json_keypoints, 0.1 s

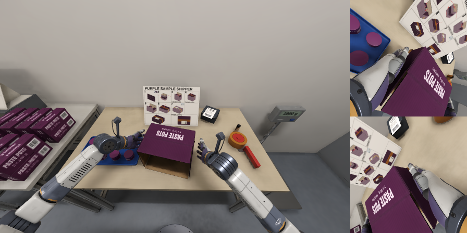R 472 -69 161, 47 83 -31, 52 -54 -66, 29, tips 56 104 75, 27 143 98, 5 153 102, -17 142 101, -39 120 88. L 513 133 158, 10 -95 -31, -69 -29 66, 27, tips 56 -104 74, 27 -144 97, 4 -148 109, -17 -145 97, -40 -123 85. Base. Head 0 43. Camera 133 0 688, 73 0 -68, 0 -100 0
{"right": {"points": [416.0, -168.5, 198.1, 459.0, -55.8, 176.8, 484.7, -82.6, 144.4], "thumb": [55.7, 103.7, 74.8], "index": [26.6, 142.5, 98.4], "middle": [4.6, 153.4, 102.3], "ring": [-17.3, 141.9, 101.3], "little": [-39.5, 120.5, 88.3]}, "left": {"points": [501.7, 246.4, 194.6, 497.1, 126.1, 173.2, 529.6, 139.6, 141.8], "thumb": [55.8, -103.6, 73.9], "index": [26.9, -143.7, 96.8], "middle": [4.1, -147.9, 108.6], "ring": [-17.3, -144.9, 97.4], "little": [-39.7, -122.8, 85.0]}, "base": [0.0, 0.0, 0.000], "head": [0.000, 0.749]}

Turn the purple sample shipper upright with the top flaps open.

{"right": {"points": [387.6, -161.4, 165.1, 437.3, -50.3, 151.9, 471.3, -78.8, 131.1], "thumb": [55.8, 104.0, 75.0], "index": [26.7, 143.9, 95.9], "middle": [4.6, 152.9, 102.7], "ring": [-17.6, 144.9, 97.5], "little": [-40.1, 122.5, 85.5]}, "left": {"points": [472.4, 251.3, 162.1, 472.6, 129.5, 149.0, 514.7, 141.6, 127.7], "thumb": [55.7, -103.2, 74.3], "index": [26.9, -143.6, 96.8], "middle": [4.1, -153.7, 101.7], "ring": [-17.3, -144.2, 97.9], "little": [-39.8, -123.1, 84.7]}, "base": [-0.1, 0.1, 0.000], "head": [0.002, 0.749]}
